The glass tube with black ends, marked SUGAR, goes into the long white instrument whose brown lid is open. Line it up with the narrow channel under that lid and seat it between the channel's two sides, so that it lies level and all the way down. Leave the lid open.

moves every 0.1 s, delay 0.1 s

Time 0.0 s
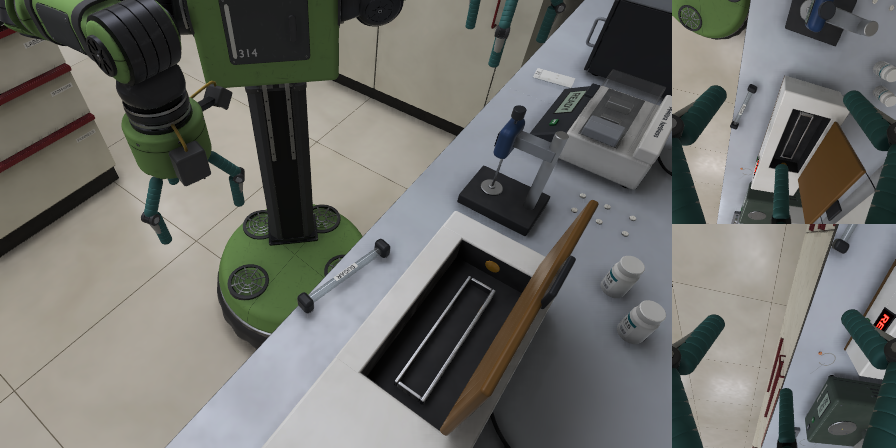C550 R453612351500600500599500512102e405568401 L556586405500600500599500513102e571550470

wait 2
L502500501500499500500
L504499503499497500500
L507499506499495501500
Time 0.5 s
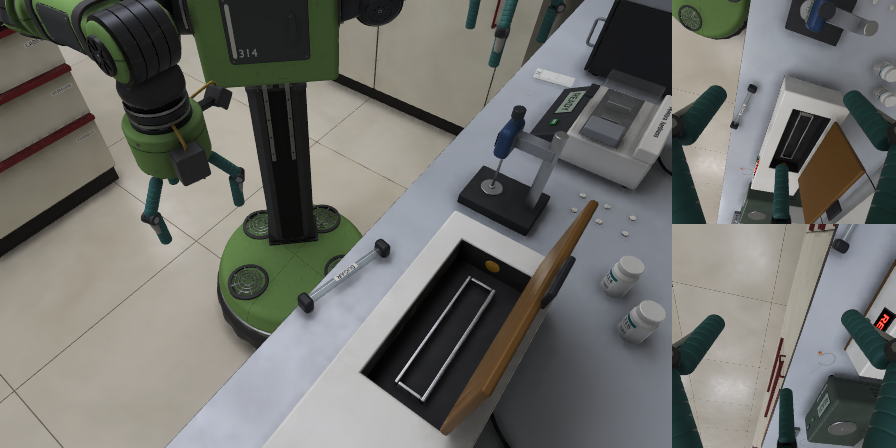C550 R453612351500600500599500512102e405568401 L556586405500600500599500513102e571550470

L510499508498493502500
L513499511498491502500e507505515
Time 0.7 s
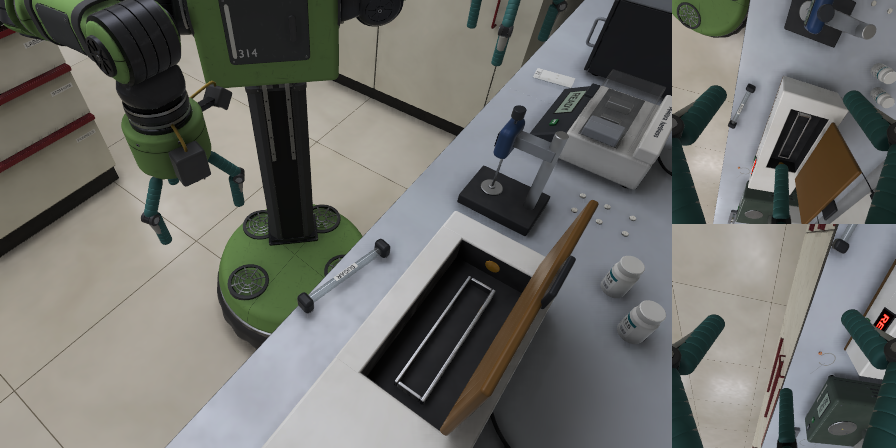C550 R453612351500600500599500512102e405568401 L557586406500600499599501515102e571550472

L516499513497490503500e508506519
L517500516497488504500e509507522
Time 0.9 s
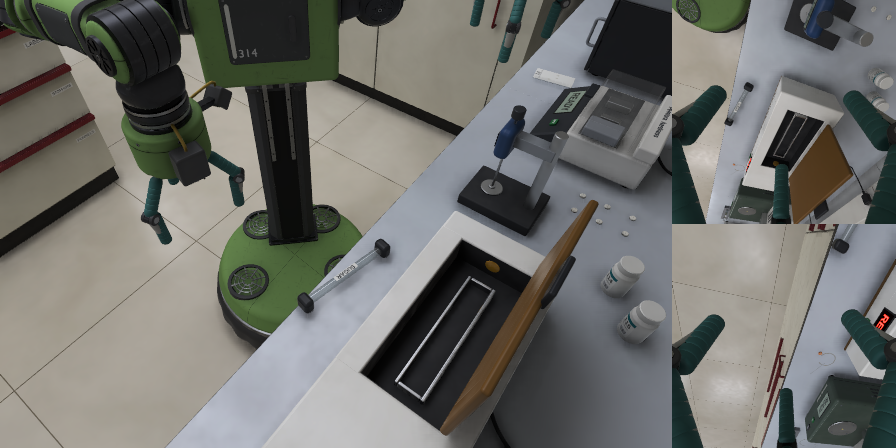C550 R453612351500600500599500512102e405568401 L560586408498600498598502520102e573551474

L518502518497486505500e511511523
L519503519497485505500e512514524
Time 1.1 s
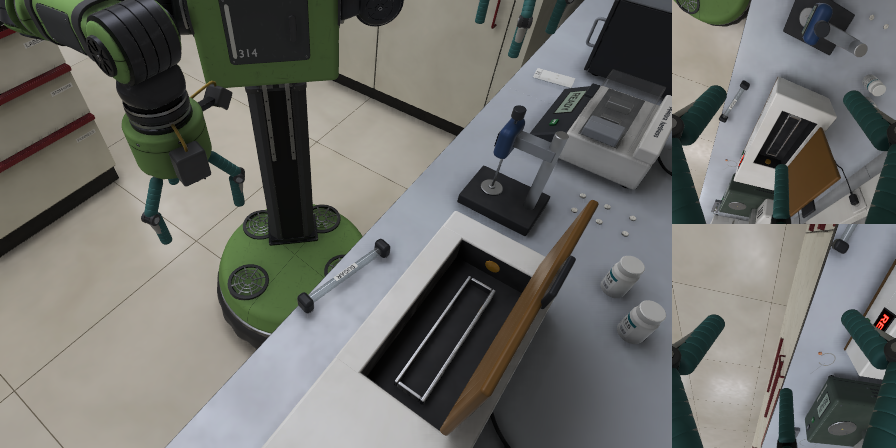C550 R453612351500600500599500512102e405568401 L562586410496600496596505527102e574552478

L520505520497484506500e513517525
L519508520497484508500e514520525
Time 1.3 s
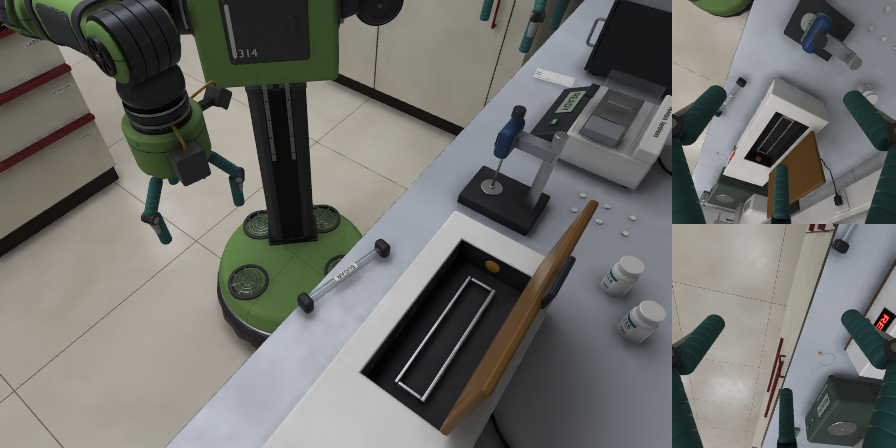C550 R453612351500600500599500512102e405568401 L566586413494600493593508535102e576555482

L517511520497483509500e515524525
L515514519498483510500e515527523
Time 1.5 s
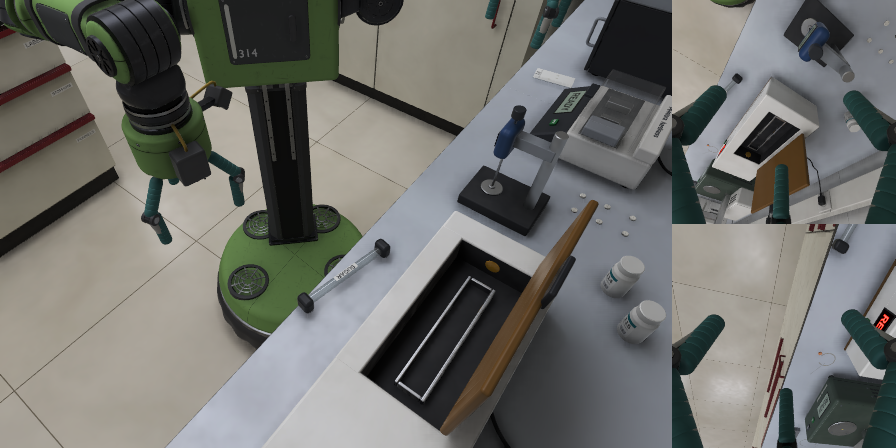C550 R453612351500600500599500512102e405568401 L569587417490599490589513544102e579558487

L512516517498484511500e515530521
L508519514499485512500
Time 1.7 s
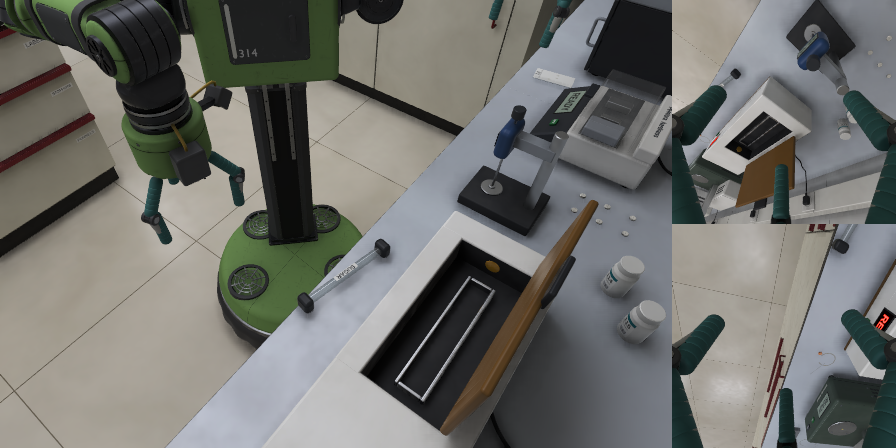C550 R453612351500600500599500512102e405568401 L572590420485598487583519552102e581563491

L503520511499486513500
L498522507500487513500
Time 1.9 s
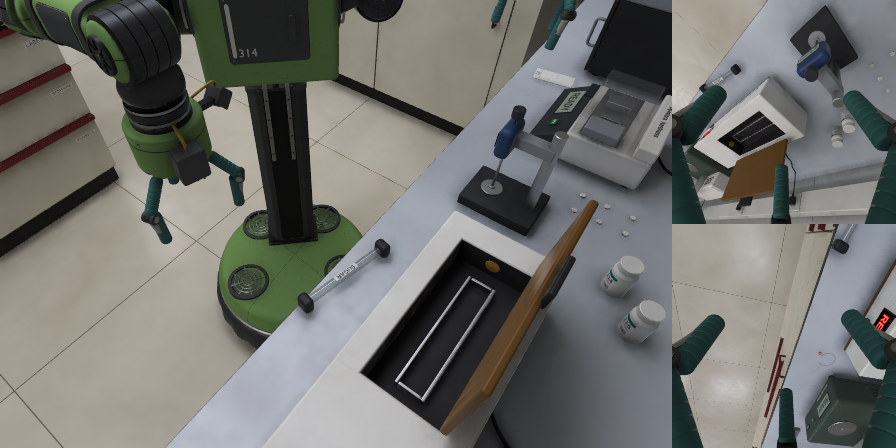C550 R453612351500600500599500512102e405568401 L573593423480597484576526560102e584569495

L493522504501489514500
L487522500501491513500e512538499
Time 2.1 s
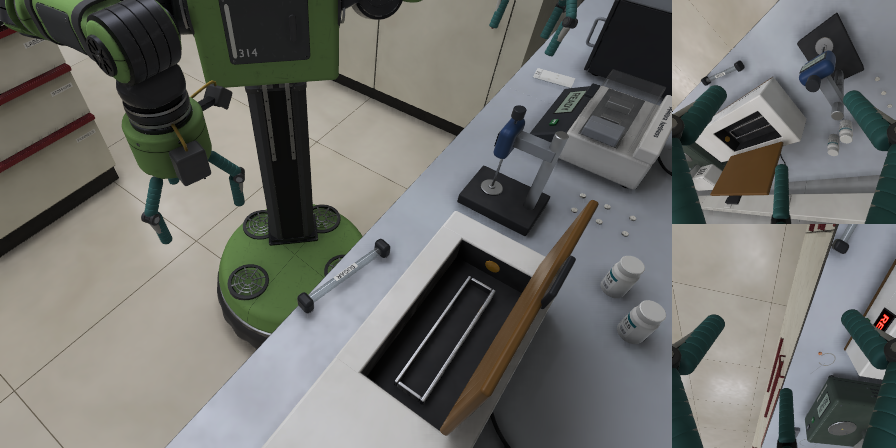C550 R453612351500600500599500512102e405568401 L573596425473595482568532565102e587575497

L482520496502493513500e512540492
L477518492502495512500e511538485
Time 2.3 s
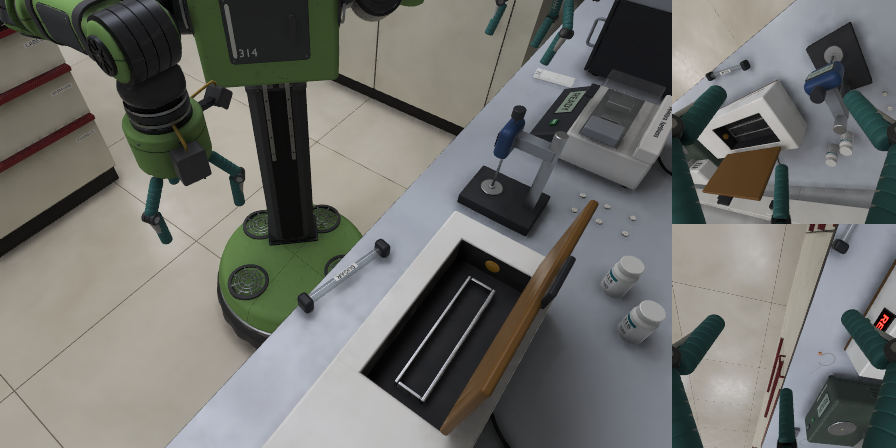C550 R453612351500600500599500512102e405568401 L572600425467592480561537570102e589582497

L473516489503496511500e510535478
L468513487503498509500e508531474
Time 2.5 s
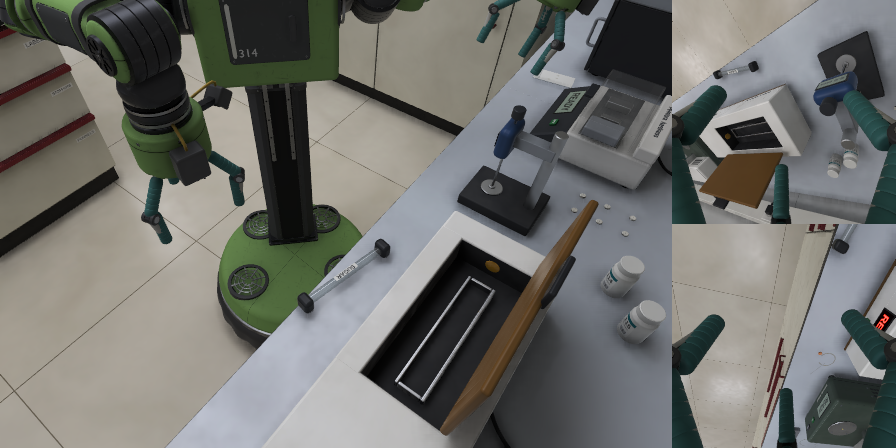C550 R453612352500600500599500512102e405568401 L568603424460590480556541572102e591589495

L464509486504500507500e506527468
L461506486504502505500e503522465
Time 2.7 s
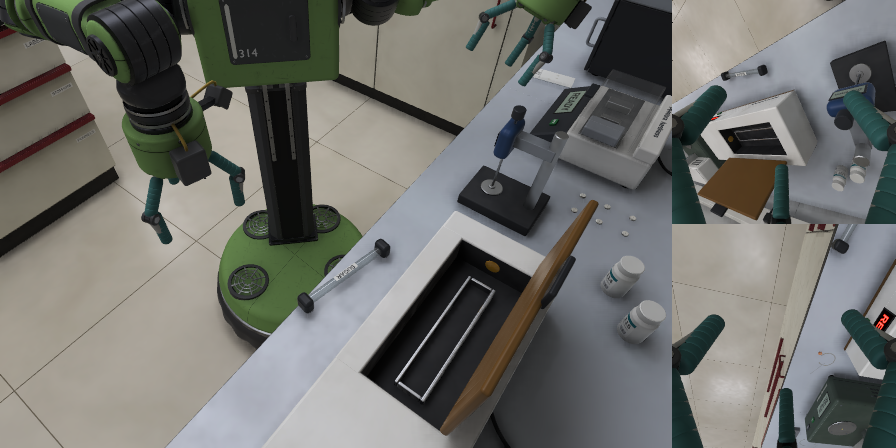C550 R453612351500600500599500512102e405568401 L563606422456587481552543574102e592594491

Re499498501 L459502487504503503500e501514463
L458499488503503500500e498509462
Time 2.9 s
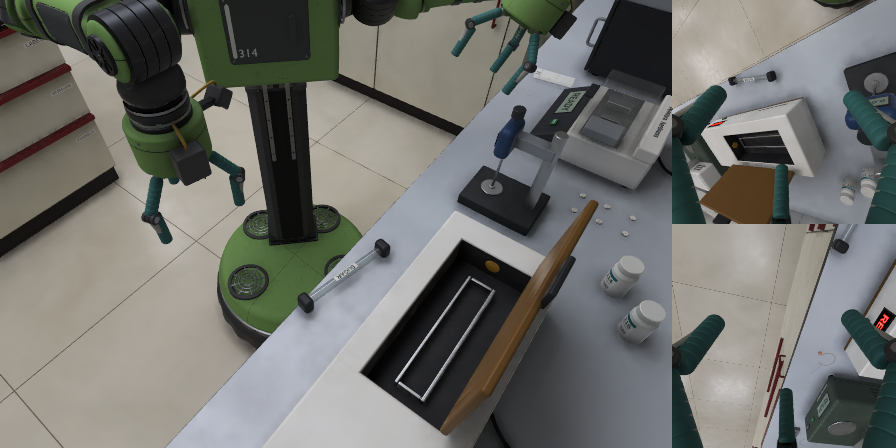C550 R453612351500600500599500512102e405568401 L556607419453586483551543575102e593599485

Re501499501 L457496490503503498500e497501461
L457495491502503495500e495496461
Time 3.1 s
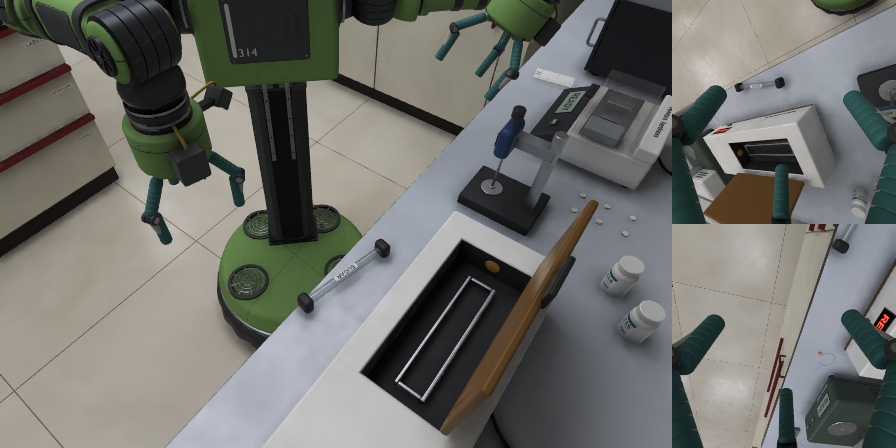C550 R453612351500600500599500512102e405568401 L549607417452586486552542575102e593601479

L460494494502503494500e493488464
L463494496501503492500e492485466
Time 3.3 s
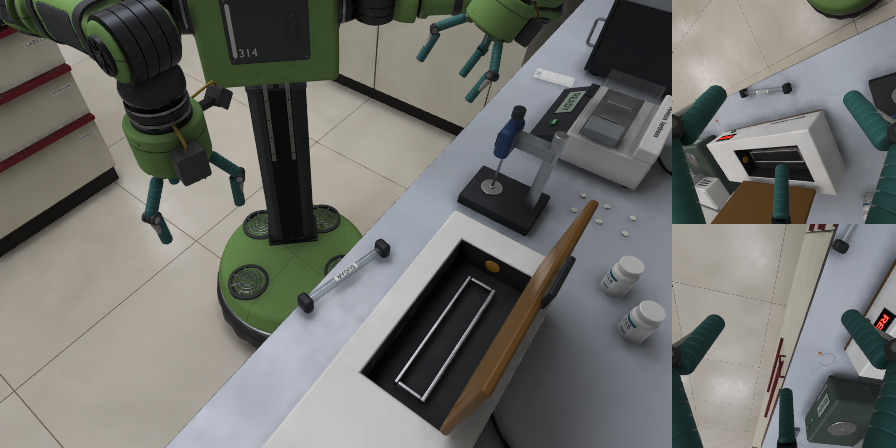C550 R453612351500600500599500512102e406568401 L542607415454588488554539574102e593600471

L466493499501502491500e490480468
L469494500500501490500e489478471
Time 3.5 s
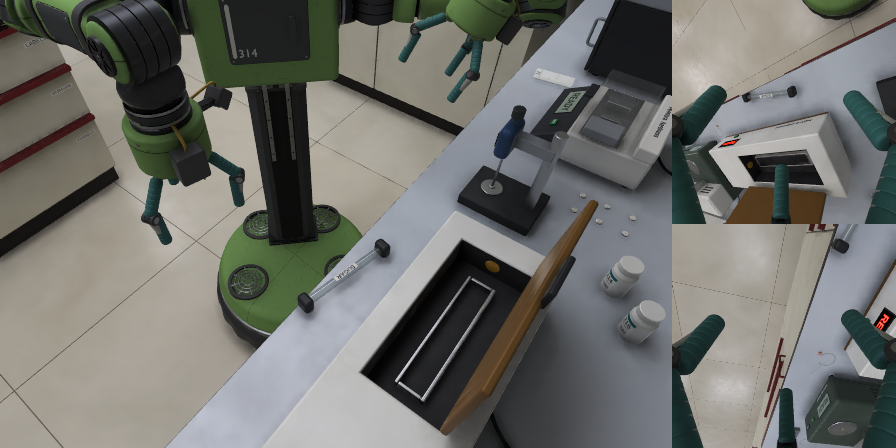C550 R453612351500600500599500512102e406568401 L535606414458590490558535574102e591598465

L472494502499500489500e489476476
L475495502499500489500e488475478
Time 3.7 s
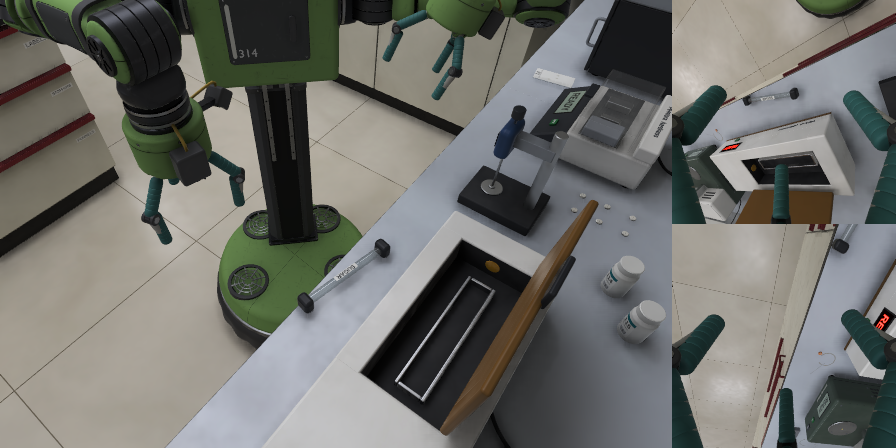C550 R453612351500600500599500512102e406568401 L530605414463593491560531573102e589594460

L479495503498499488500e488474482
L482496503498498489500e487475484
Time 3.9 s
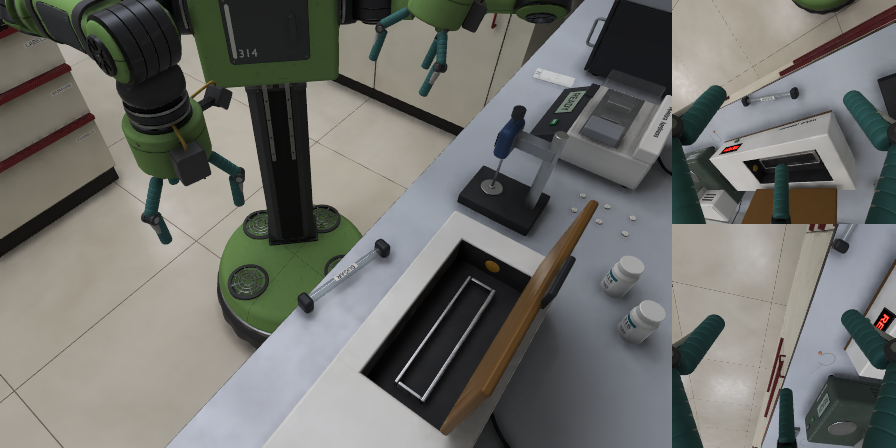C550 R453612351500600500599500512102e406568401 L525604415470595490562528573102e587590456

L485497504498498489500e488476488
L488497504498498490500e489477491
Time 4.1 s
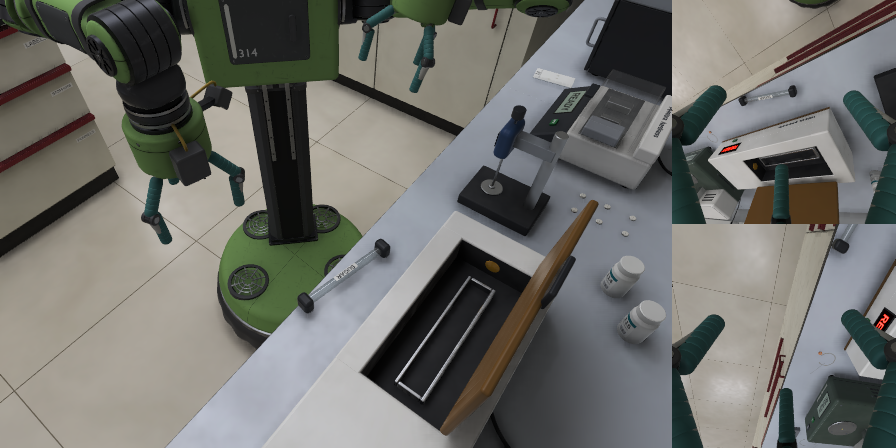C550 R453612351500600500599500512102e406568401 L522603415477597489563524574102e585585453

L491498503498498491500e490479494
L493498503498497492500e491482495
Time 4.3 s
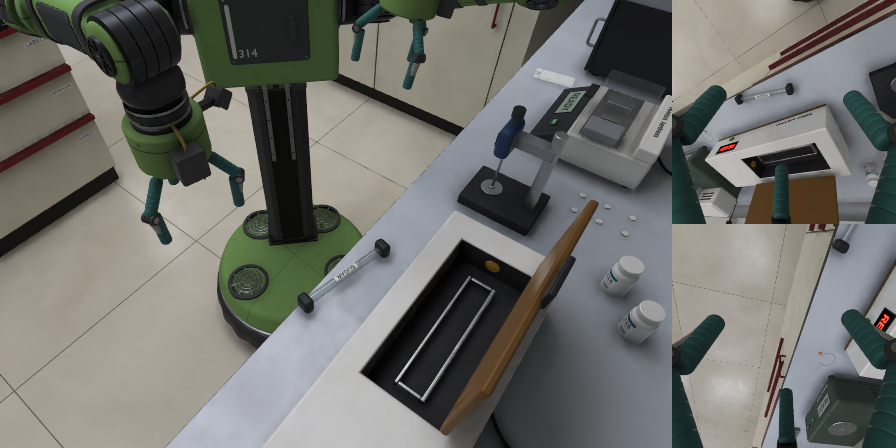C550 R453612351500600500599500512102e406568401 L519602416483598487564520574102e583581451

L494499502498497493500e492484496
L496499502498498494500e493487497
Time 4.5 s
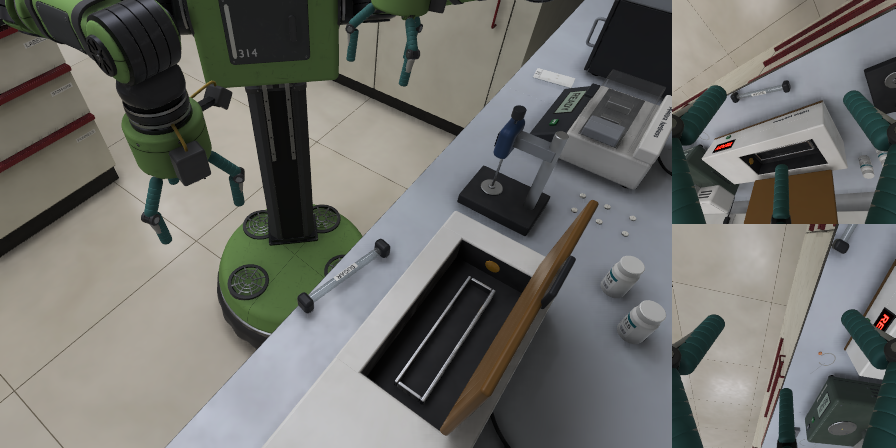C550 R453612351500600500599500512102e406568401 L518602416489598486564518575102e582578450

L497499501498499496500e495490499
L498499501499499497500
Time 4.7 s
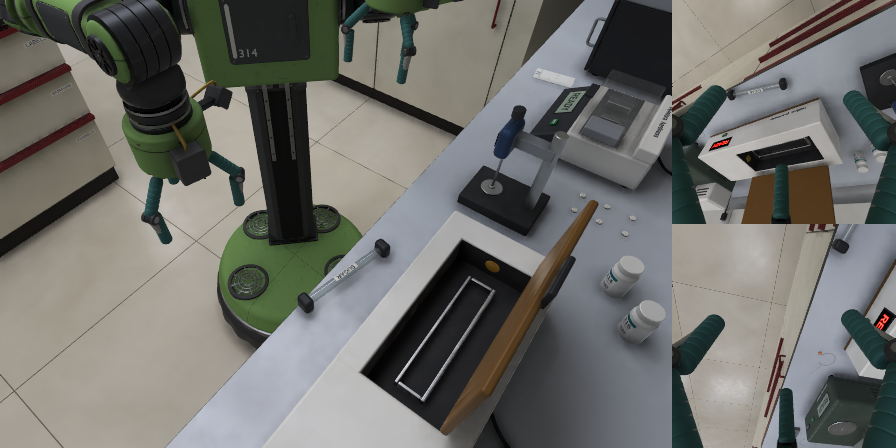C550 R453612351500600500599500512102e406568401 L517602417493599485563516576102e580575449

hold
L500500500
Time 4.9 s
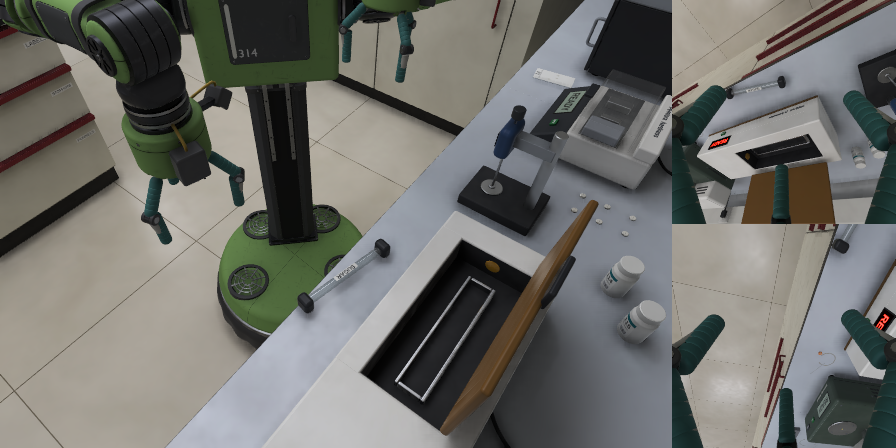C550 R453612351500600500599500512102e406568401 L517602417495599484563516576102e580574449

hold
hold
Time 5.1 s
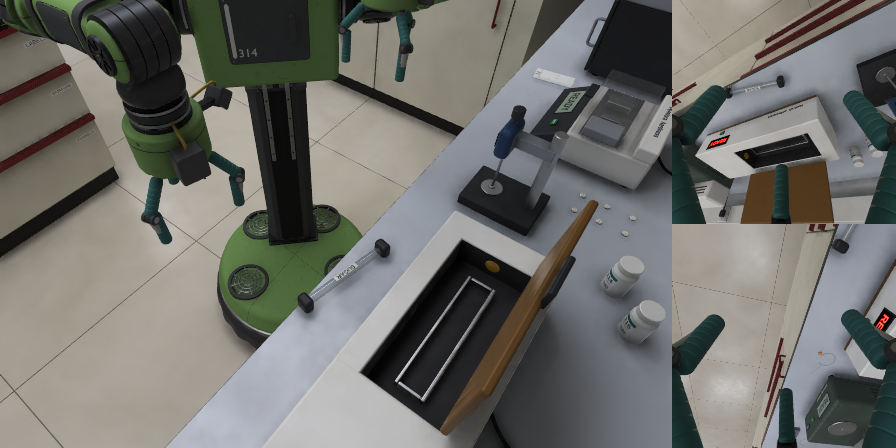C550 R453612351500600500599500512102e406568401 L517602417496599484563515576102e579573449

L498509490500499500492
L495519480501497499483
L493529468501494499500
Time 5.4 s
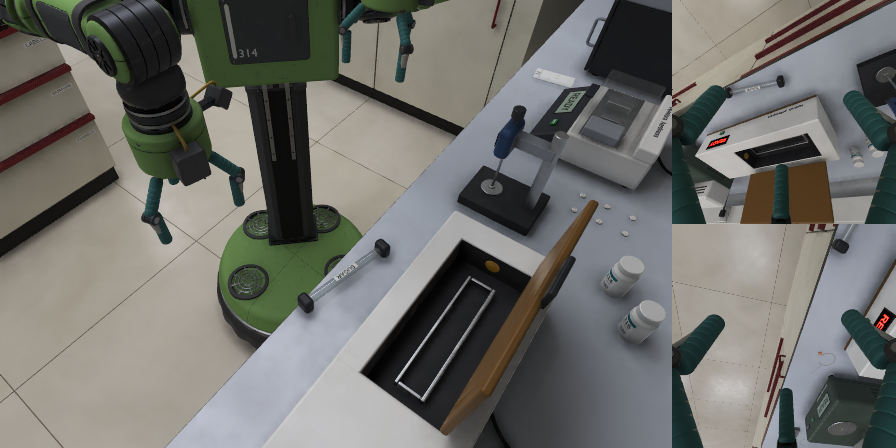C550 R453612352500600500599500512102e406568401 L517602416496599484563515576101e579574448

L491535461502493499491
L491539458501493499500
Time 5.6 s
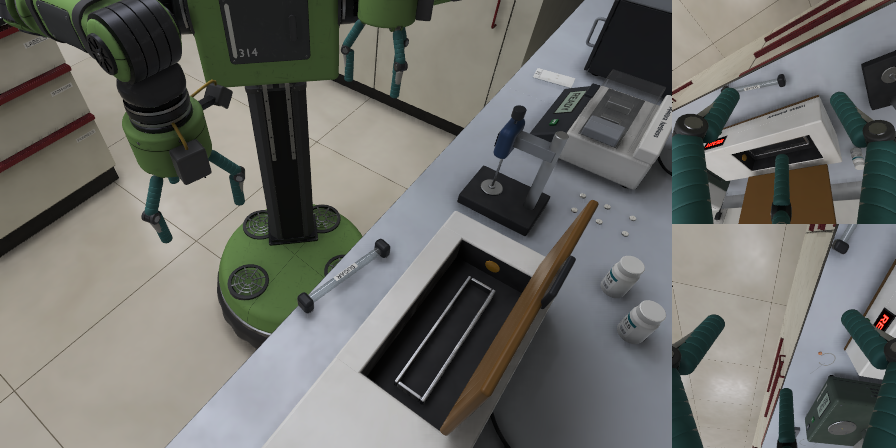C550 R453612352500600499599500512102e406568401 L515607411497599484560514578085e578575445

L491541458501492498491
L491542460501492498500
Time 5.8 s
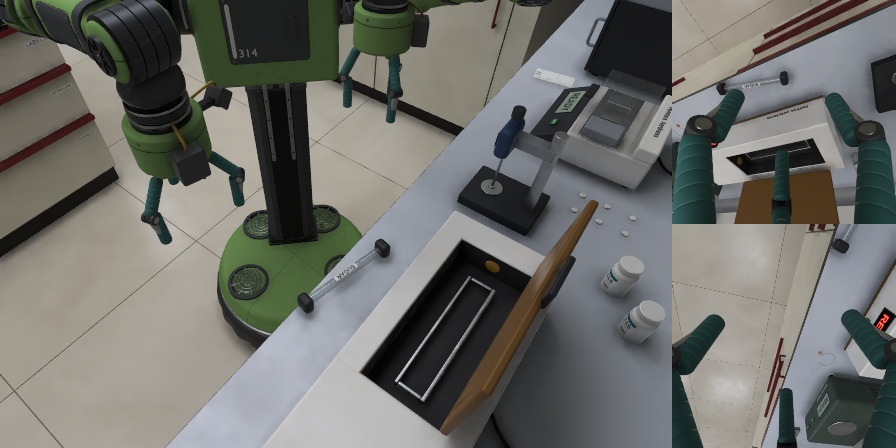C550 R453612351500600500599500512102e406568401 L514613404498599486557513581077e576577440

L491543461501492498492
L492545463501493499500e484514477
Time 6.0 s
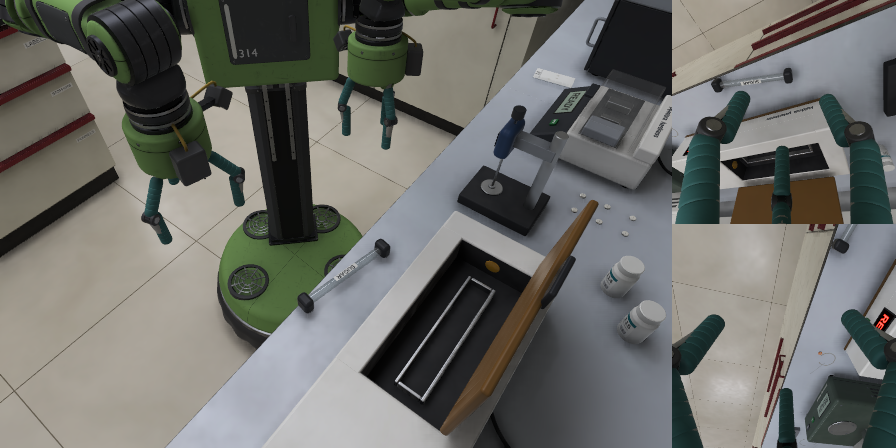C550 R453612351500600500599500512102e406568401 L512621397500599487553511584068e573580436

L492546465501492499495
L493549468501492499500
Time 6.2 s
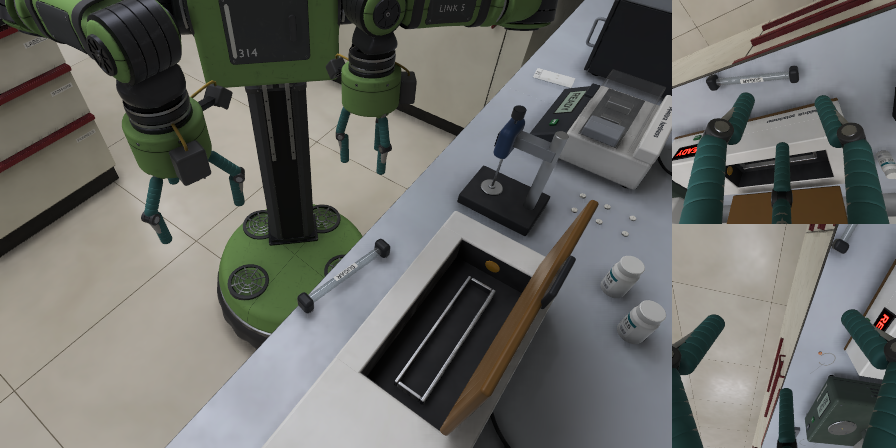C550 R453612351500600499599500512102e406568401 L511628390502599488550510586060e570583431

L494550472501492499500
L495550476501493499500
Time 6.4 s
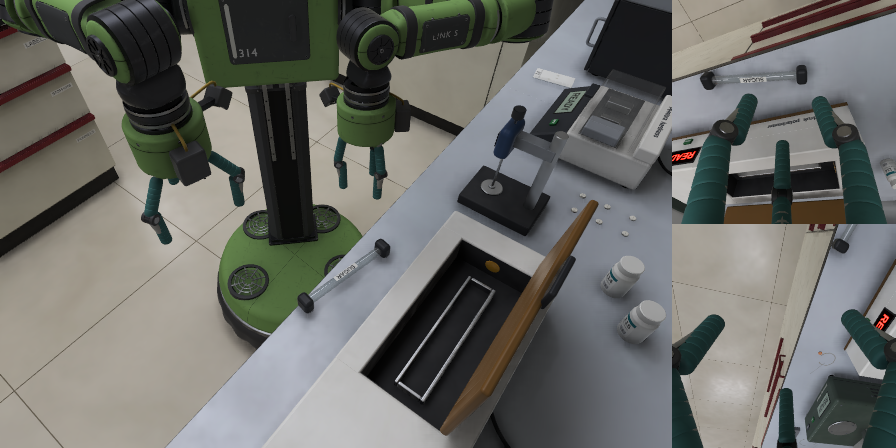C550 R453612351500600500599500512102e406567401 L510636385503599489545509589055e568585427

L496547481501493498500
L497539487501493498500
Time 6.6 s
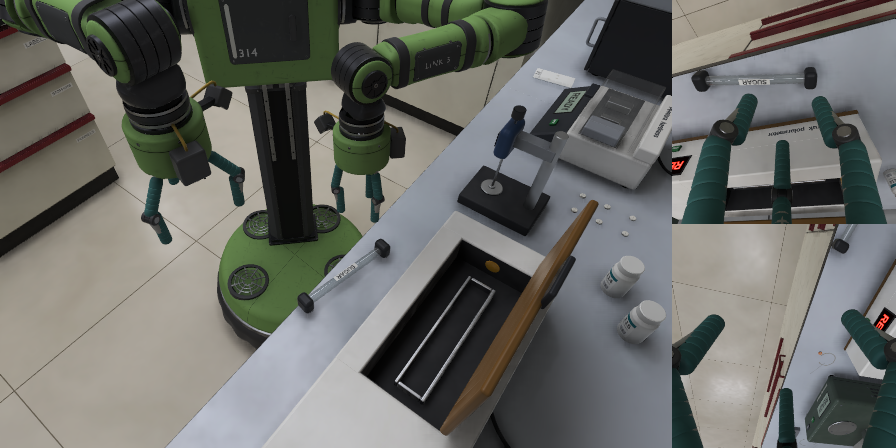C550 R453612351500600500599500512102e406567401 L509645380504599490541507591055e565589424

L498530492501494499500
L499517496
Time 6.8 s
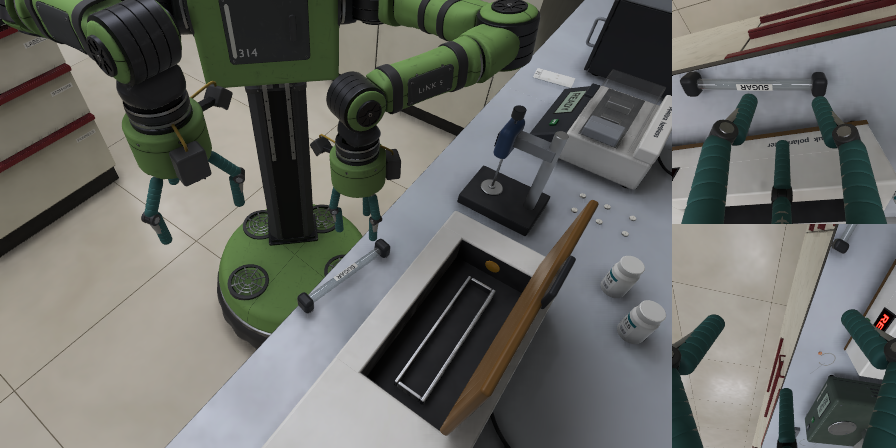C550 R453612351500600500599500512102e406567401 L508653378506599491538506592055e563593422

L500508499500498500500
L500502500
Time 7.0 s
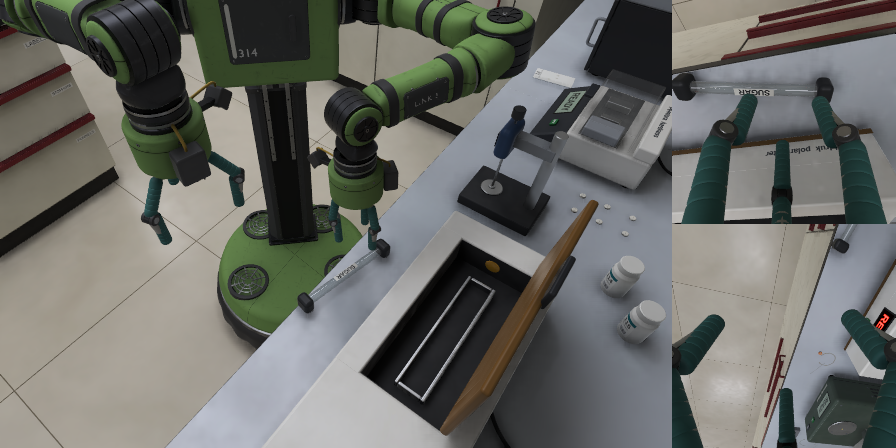C550 R453612351500600500599500512102e406567401 L508657377506599492535505593055e562595421

hold
hold
